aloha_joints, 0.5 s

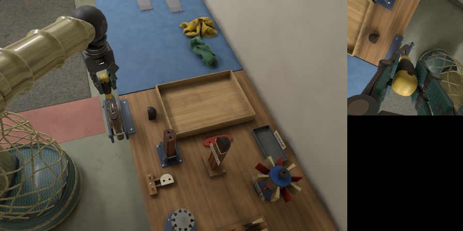R joints 131 24 62 110 123 72 134, 628 19 312, 0 -1 -100, -89 -45 0, 31. Torso joints 643. Base. Camera 808 -522 983, 5 53 -85, 100 -2 5
[2.291, 0.420, 1.075, 1.925, 2.153, 1.250, 2.339, 0.28, 0.643, 0.000, 0.000, 0.000]

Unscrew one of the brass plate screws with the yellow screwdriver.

[2.285, 0.405, 1.072, 1.931, 2.147, 1.235, 2.355, 0.00, 0.643, 0.000, 0.000, 0.000]
